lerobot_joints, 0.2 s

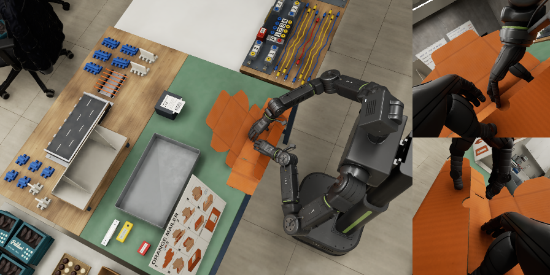R joints 48 31 -69 88 63 -47 -14, 517 -36 13, 2 3 -100, 47 88 4, 81, tips 12 -11 103, 18 88 105, 3 90 105, -11 90 102, -23 87 86. L joints 23 34 -59 119 -10 -59 68, 475 38 64, 34 -25 -91, -92 13 -38, 38, tips 13 -15 105, 17 -65 106, 3 -66 106, -10 -66 102, -23 -67 92. Torso joints 784. Base. Camera 266 788 1853, 25 -34 -91, -90 -44 -8
{"right_j1.pos": 47.9, "right_j2.pos": 31.0, "right_j3.pos": -69.4, "right_j4.pos": 88.2, "right_j5.pos": 63.1, "right_j6.pos": -47.1, "right_j7.pos": -13.7, "right_grip.pos": 100, "right_thumb_x.pos": 12.4, "right_thumb_y.pos": -10.9, "right_thumb_z.pos": 103.0, "right_index_x.pos": 18.0, "right_index_y.pos": 87.5, "right_index_z.pos": 104.8, "right_middle_x.pos": 2.9, "right_middle_y.pos": 90.0, "right_middle_z.pos": 105.2, "right_ring_x.pos": -10.6, "right_ring_y.pos": 90.4, "right_ring_z.pos": 102.1, "right_little_x.pos": -23.5, "right_little_y.pos": 86.8, "right_little_z.pos": 86.4, "left_j1.pos": 22.7, "left_j2.pos": 34.0, "left_j3.pos": -58.8, "left_j4.pos": 118.8, "left_j5.pos": -9.7, "left_j6.pos": -58.7, "left_j7.pos": 68.2, "left_grip.pos": 47, "left_thumb_x.pos": 12.8, "left_thumb_y.pos": -14.7, "left_thumb_z.pos": 104.7, "left_index_x.pos": 17.4, "left_index_y.pos": -65.1, "left_index_z.pos": 105.7, "left_middle_x.pos": 3.4, "left_middle_y.pos": -65.8, "left_middle_z.pos": 105.6, "left_ring_x.pos": -10.4, "left_ring_y.pos": -66.3, "left_ring_z.pos": 102.2, "left_little_x.pos": -23.1, "left_little_y.pos": -67.5, "left_little_z.pos": 91.6, "t1.pos": 783.6, "forward.pos": 0.0, "left.pos": 0.0, "turn_left.pos": 0.0}

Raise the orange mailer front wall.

{"right_j1.pos": 47.9, "right_j2.pos": 30.2, "right_j3.pos": -69.8, "right_j4.pos": 86.6, "right_j5.pos": 64.0, "right_j6.pos": -47.6, "right_j7.pos": -14.5, "right_grip.pos": 100, "right_thumb_x.pos": 14.3, "right_thumb_y.pos": -8.8, "right_thumb_z.pos": 103.1, "right_index_x.pos": 18.1, "right_index_y.pos": 89.0, "right_index_z.pos": 104.2, "right_middle_x.pos": 5.9, "right_middle_y.pos": 89.9, "right_middle_z.pos": 106.2, "right_ring_x.pos": -10.5, "right_ring_y.pos": 90.3, "right_ring_z.pos": 102.1, "right_little_x.pos": -23.7, "right_little_y.pos": 88.2, "right_little_z.pos": 86.1, "left_j1.pos": 23.8, "left_j2.pos": 33.6, "left_j3.pos": -58.5, "left_j4.pos": 116.1, "left_j5.pos": -7.6, "left_j6.pos": -56.7, "left_j7.pos": 67.9, "left_grip.pos": 30, "left_thumb_x.pos": 13.0, "left_thumb_y.pos": -23.1, "left_thumb_z.pos": 102.8, "left_index_x.pos": 17.4, "left_index_y.pos": -65.3, "left_index_z.pos": 105.7, "left_middle_x.pos": 3.3, "left_middle_y.pos": -65.9, "left_middle_z.pos": 105.6, "left_ring_x.pos": -10.5, "left_ring_y.pos": -66.2, "left_ring_z.pos": 102.2, "left_little_x.pos": -23.1, "left_little_y.pos": -67.3, "left_little_z.pos": 91.6, "t1.pos": 782.9, "forward.pos": 0.0, "left.pos": 0.0, "turn_left.pos": 0.0}
